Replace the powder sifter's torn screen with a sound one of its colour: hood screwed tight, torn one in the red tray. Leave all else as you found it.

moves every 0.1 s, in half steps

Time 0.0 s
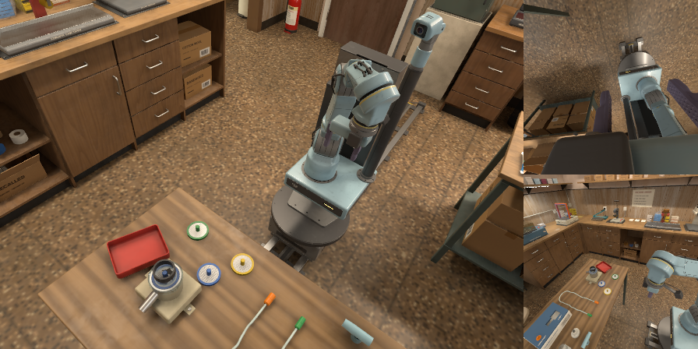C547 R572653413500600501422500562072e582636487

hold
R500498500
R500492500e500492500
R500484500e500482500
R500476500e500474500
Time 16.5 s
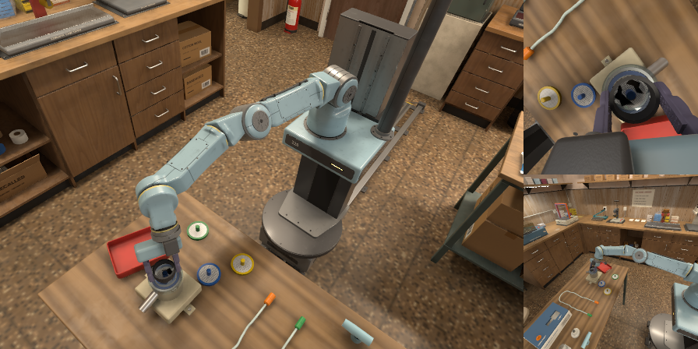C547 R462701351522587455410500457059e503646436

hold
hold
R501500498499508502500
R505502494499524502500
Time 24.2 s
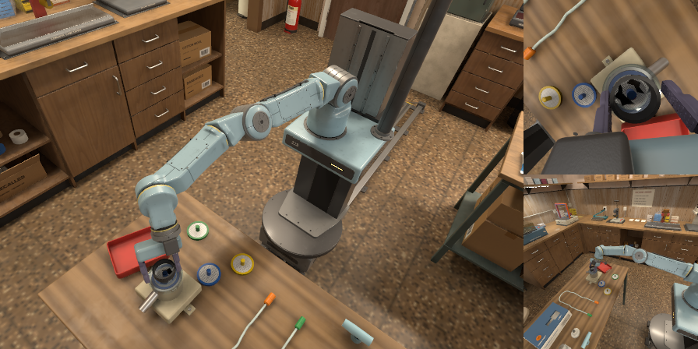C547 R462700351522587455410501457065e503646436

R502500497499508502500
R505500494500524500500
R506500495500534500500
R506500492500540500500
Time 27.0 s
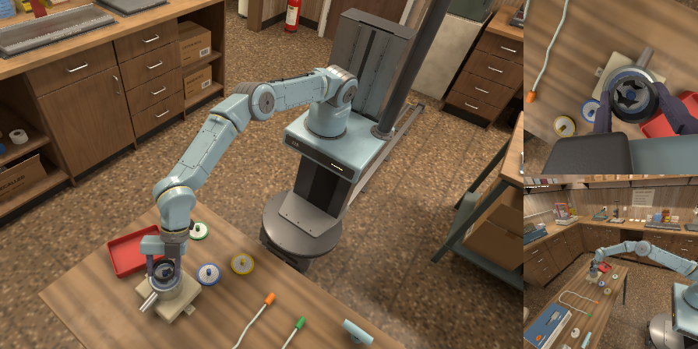C547 R462700348505587450400501491053e503631439

R500502513499448502500e483560502
R499502512499456502500
R498502509499464502500
R499502504499480502500
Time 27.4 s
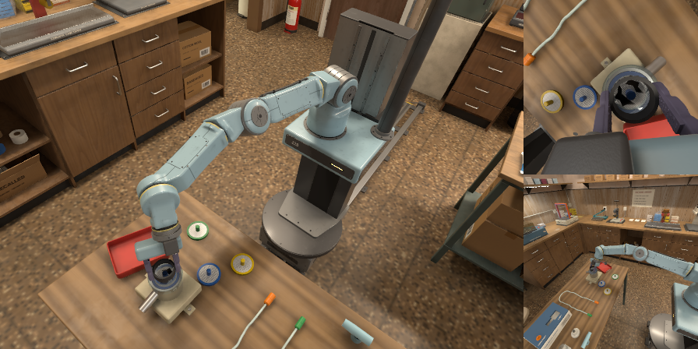C547 R462700351521587455409501459053e502644437

R502502501499494502511
hold
hold
hold
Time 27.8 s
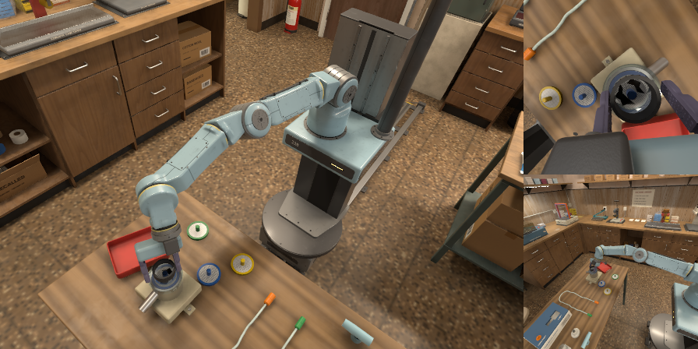C547 R462700351522587455410500457064e502645437

R498500499500504500500
R501500496500518500500
R505500494500532500500
R508498493500538500500
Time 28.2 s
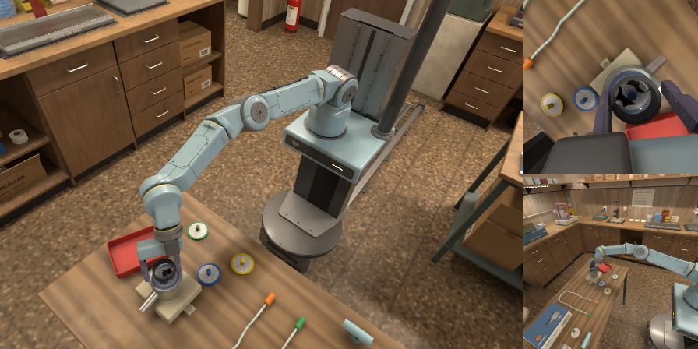C547 R463700350516587453405500469064e501638440

R506500489500548500500e513438503
R501500483500562500500e535438481
R496498482499572502500e547444466
R492500481500574500500e557464456
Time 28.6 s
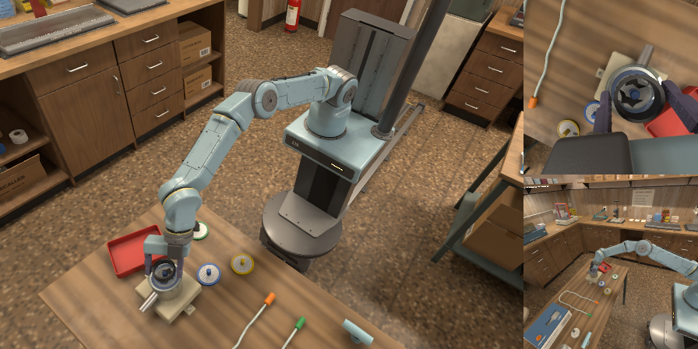C547 R463700347494587451401500512064e507626437

R489500481498574499500
R486500482500574500500
R484498485500576500500
R484500485500580500500
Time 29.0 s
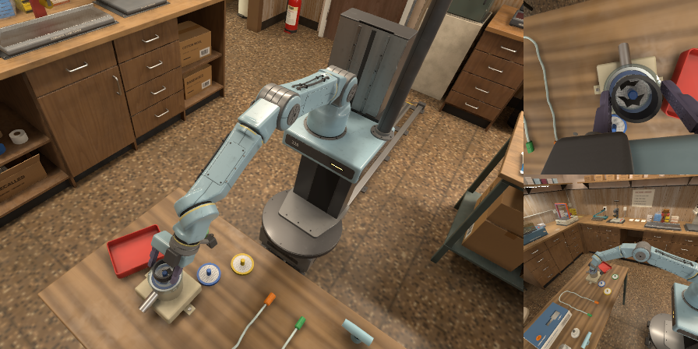C547 R460700344469587461422500563064e521625425

R481500488500580500497
R485500493500564500500
R487500500500546500460
R492500504500524500460
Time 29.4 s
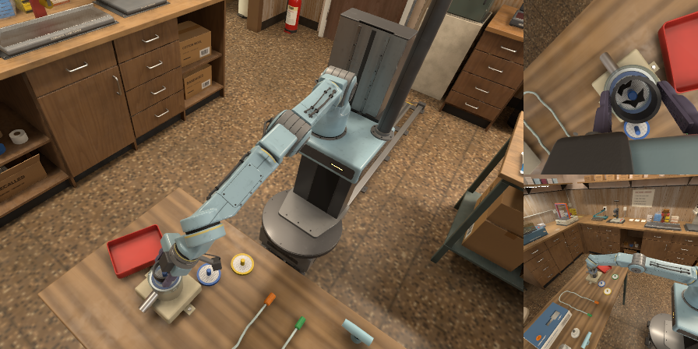C547 R456700342454587480460500592054e527639418

R500502503500504500460
R505502504500484500490
R508502503500466500490
R512504507500444500490
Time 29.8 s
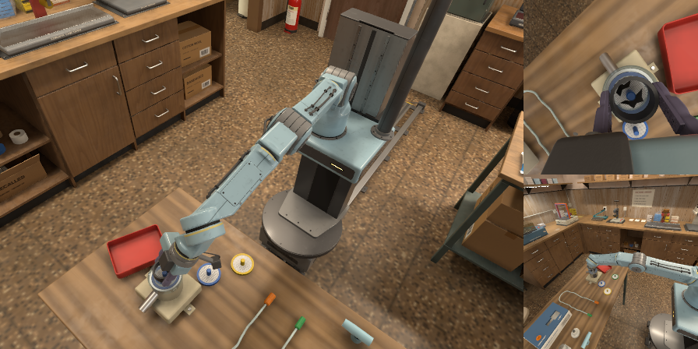C547 R457700343456586476452500588053e527635418

R515504509503426500500
R517504514503420500500
R516504515503420500500
R513504515504424501500
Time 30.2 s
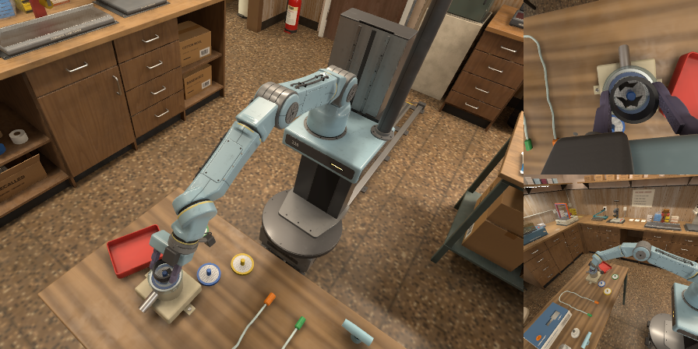C547 R460699344476586456413501549053e516624429

R511504519503426502500
R508504519502424501500
R508504519502424501500e446552537
R504504518502430501500e460566525
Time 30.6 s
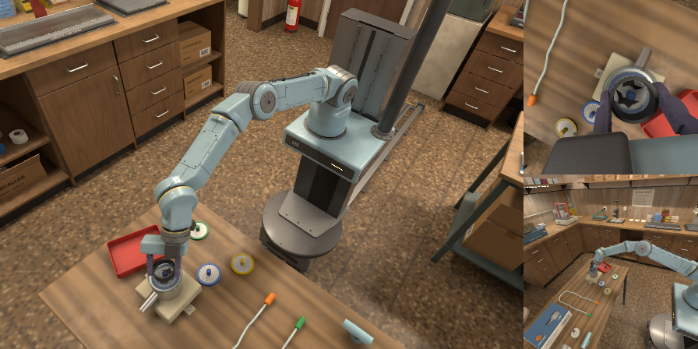C547 R462699348503587450400501495053e503630439

R501504516502444501500e481562508
R500504513499454502500e496554489
R500504510499462502500
R499504507499476502500
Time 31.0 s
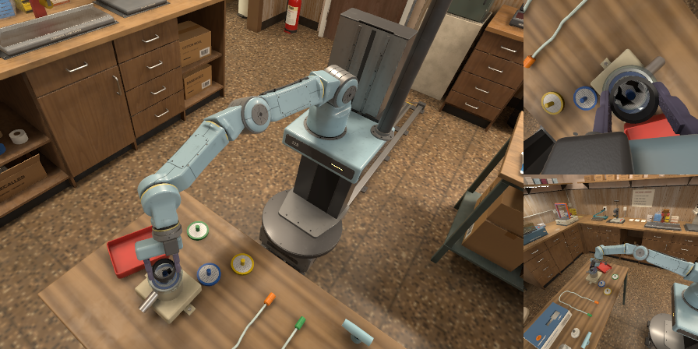C547 R462699350519587454407501463053e502642437

hold
hold
hold
R499504502500498500511
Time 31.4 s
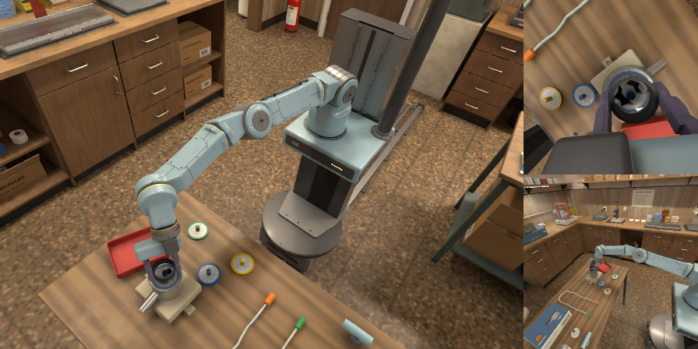C547 R462699351522586455410500457053e503645436

hold
hold
R500498500
R501498498499510502500
